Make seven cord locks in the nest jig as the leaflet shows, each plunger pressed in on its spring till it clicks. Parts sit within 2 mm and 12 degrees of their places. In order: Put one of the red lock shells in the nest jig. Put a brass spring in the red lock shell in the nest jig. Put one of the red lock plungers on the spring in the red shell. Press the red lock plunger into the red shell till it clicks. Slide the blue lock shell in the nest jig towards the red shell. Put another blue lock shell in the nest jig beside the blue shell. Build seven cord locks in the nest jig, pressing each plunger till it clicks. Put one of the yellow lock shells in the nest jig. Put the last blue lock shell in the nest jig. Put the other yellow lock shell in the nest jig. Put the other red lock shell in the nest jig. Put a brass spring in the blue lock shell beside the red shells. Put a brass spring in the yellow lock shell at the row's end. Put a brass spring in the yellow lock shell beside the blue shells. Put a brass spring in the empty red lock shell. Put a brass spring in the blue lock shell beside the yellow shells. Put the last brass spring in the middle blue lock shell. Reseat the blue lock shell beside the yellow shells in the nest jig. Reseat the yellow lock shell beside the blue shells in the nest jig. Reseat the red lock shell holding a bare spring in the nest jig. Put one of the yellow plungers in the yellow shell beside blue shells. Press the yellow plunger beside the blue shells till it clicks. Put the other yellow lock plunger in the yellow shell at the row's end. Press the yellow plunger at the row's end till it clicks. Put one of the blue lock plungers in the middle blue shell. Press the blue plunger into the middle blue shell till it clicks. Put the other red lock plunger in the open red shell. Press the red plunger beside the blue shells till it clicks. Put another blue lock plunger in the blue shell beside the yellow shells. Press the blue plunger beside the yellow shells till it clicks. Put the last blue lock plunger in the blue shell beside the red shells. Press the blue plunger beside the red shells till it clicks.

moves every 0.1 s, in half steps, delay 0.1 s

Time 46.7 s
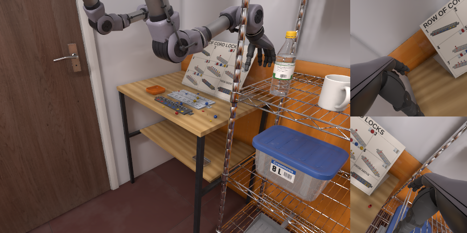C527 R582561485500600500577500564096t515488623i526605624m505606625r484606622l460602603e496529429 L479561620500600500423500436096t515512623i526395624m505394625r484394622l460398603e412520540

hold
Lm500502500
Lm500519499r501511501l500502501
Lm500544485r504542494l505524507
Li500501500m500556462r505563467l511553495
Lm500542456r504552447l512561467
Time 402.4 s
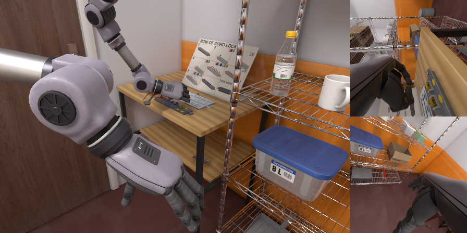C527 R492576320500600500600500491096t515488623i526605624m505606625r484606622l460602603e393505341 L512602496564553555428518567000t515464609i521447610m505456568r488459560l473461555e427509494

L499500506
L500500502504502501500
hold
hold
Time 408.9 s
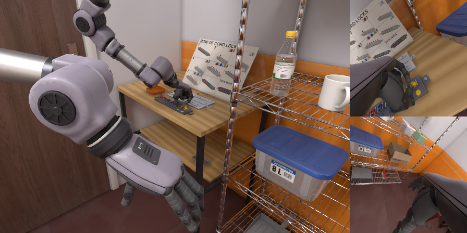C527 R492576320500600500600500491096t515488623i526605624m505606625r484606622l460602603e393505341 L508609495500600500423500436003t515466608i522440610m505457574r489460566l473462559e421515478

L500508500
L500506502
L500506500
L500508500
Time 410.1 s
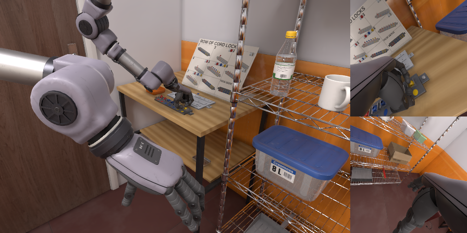C527 R493576321500600500600500491096t515488623i526605624m505606625r484606622l460602603e393505341 L508613496501600500423501437001t515466608i522444605m505457574r489460566l473462559e423517477

hold
L488512498i500492509
L487506495i501491509
L487504493i501490509
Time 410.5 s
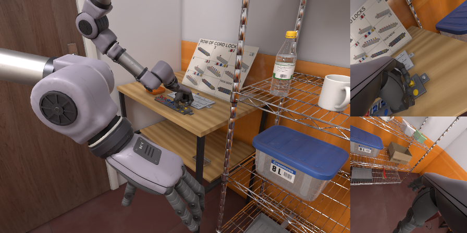C527 R493576321500600500600500491096t515488623i526605624m505606625r484606622l460602603e393505341 L508613496501600500423501437001t515466608i522444607m505457574r489460566l473462559e423517477

L491504494
L493504497
L494502497
L496502497i500494503
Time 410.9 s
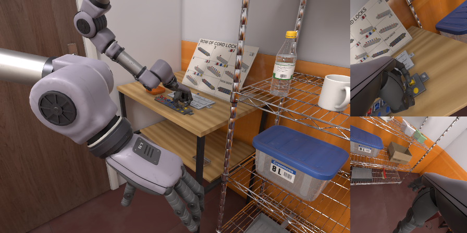C527 R492576321500600500600500491096t515488623i526605624m505606625r484606622l460602603e393505341 L507611495501600500423500436003t515466608i522440612m505457574r489460566l473462559e422516477

L498502498
L500500500500500500500i500496501
L500498500i500498500
L500494500
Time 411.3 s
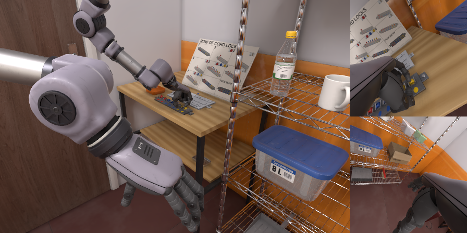C527 R492576320500600500600500491096t515488623i526605624m505606625r484606622l460602603e393505341 L507611494500600500423500436005t515466608i522437613m505457574r489460566l473462559e421516477

L500488500i500501499
L500484500i500504497
L500486500i500505497
hold
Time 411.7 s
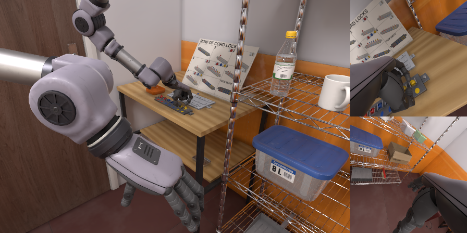C527 R492575320500600500600500491096t515488623i526605624m505606625r484606622l460602603e393505341 L507608494500600500423500436005t515466608i522437612m505457574r489460566l473462559e420514478

Li500502499
hold
hold
L501490504500498500500
L504480511500492500500t500501500i500499500
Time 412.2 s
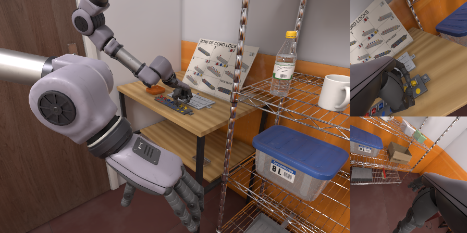C527 R492575320500600500600500491096t515488623i526605624m505606625r484606622l460602603e393505341 L507608494500600500423500436003t515466608i522440610m505457574r489460566l473462559e420514478

L511480529500480500500
L520486546500466500500
L527494564500452500500
L530496577502444500500
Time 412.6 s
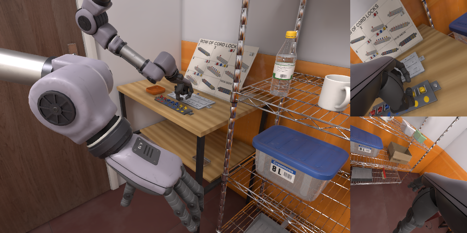C527 R492575320500600500600500491096t515488623i526605624m505606625r484606622l460602603e393505341 L509604501500600499435500424004t515467608i522440610m505457574r489460566l473462559e422513482

L532498581502440500500
L533500582502440502500
L533502582500440502500
L533502582500438500500
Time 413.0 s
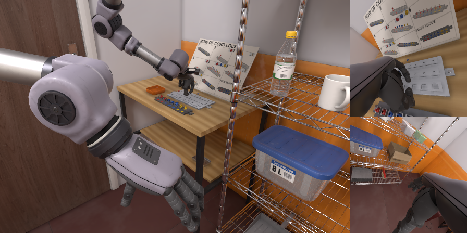C527 R492575320500600500600500491096t515488623i526605624m505606625r484606622l460602603e393505341 L517604520500600499477499403004t515467608i522440610m505457574r489460566l473462559e438519490

L533504584502438500500
L532508581502440502500
L532512581502440502500
L532514581502440500500
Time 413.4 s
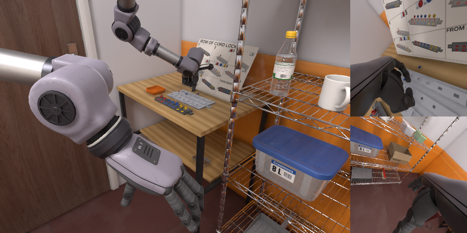C527 R492575320500600500600500491096t515488623i526605624m505606625r484606622l460602603e393505341 L523605535500600499515499401004t515467608i522440610m505457574r489460566l473462559e451522494

L531520575502444500500
L527522564502452502500
L518524544500466502500
L510522524500480500500
